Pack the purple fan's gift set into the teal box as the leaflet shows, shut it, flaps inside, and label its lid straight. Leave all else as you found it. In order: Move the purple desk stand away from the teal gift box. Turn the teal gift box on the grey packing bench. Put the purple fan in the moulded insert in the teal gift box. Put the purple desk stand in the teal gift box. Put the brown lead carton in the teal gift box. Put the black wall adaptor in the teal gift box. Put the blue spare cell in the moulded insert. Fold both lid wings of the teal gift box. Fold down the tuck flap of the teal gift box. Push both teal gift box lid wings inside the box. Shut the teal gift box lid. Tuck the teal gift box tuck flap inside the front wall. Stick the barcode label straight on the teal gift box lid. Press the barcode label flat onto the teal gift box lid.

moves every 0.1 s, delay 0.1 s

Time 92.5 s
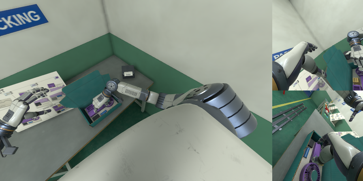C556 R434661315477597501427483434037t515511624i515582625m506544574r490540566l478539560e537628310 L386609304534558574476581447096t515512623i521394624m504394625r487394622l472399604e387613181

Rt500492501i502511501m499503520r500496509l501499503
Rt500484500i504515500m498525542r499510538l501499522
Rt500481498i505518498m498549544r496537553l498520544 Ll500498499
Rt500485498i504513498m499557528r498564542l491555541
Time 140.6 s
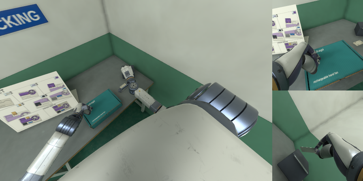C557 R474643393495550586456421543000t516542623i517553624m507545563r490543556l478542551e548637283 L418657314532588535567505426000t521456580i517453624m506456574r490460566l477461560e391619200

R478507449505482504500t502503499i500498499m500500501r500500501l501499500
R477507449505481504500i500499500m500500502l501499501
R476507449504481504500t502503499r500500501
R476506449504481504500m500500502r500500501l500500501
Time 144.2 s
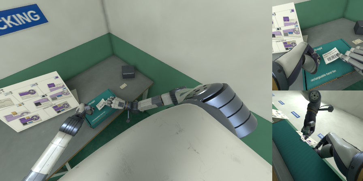C556 R440661326410526535464411472000t516541624i516553625m507544567r490542559l478540554e558621316 L421659314532588535567505426000t521456580i517453624m506456574r490460566l477461560e392621201

hold
hold
hold
Rt500501500i500499500
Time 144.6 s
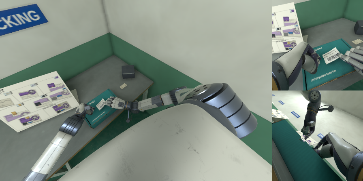C556 R440661326410526535463411472000t516541624i516553625m507544567r490542559l478540554e558621316 L421659314532588535567505426000t521456580i517453624m506456574r490460566l477461560e392621201

Rt500499500i500499500
Rt500498500i500502500
Rt500497500i500503500
hold
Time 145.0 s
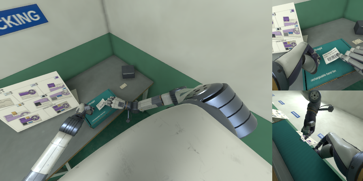C556 R440661326410526535463411472000t516540624i516554625m507544567r490542559l478540554e558621316 L421659314532588535567505426000t521456580i517453624m506456574r490460566l477461560e392621201

hold
hold
hold
hold
hold
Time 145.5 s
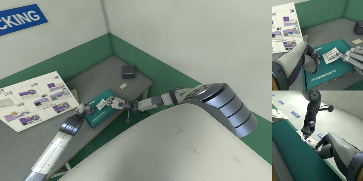C556 R440661326410526535463411472000t516538624i516556625m507544567r490542559l478540554e558621316 L421659314532588535567505426000t521456580i517453624m506456574r490460566l477461560e392621201

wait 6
L502502501
L505503503
L509506506
L511507508500499500500
L513508509
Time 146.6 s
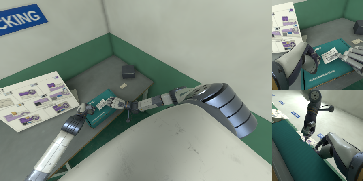C556 R440661326410526535463411472000t516538624i516556625m507544567r490542559l478540554e558621316 L422660315532588535567505426000t521456580i517453624m506456574r490460566l477461560e394622202

Rt501500499 L513508508
L510508506
L506507504
L503506502
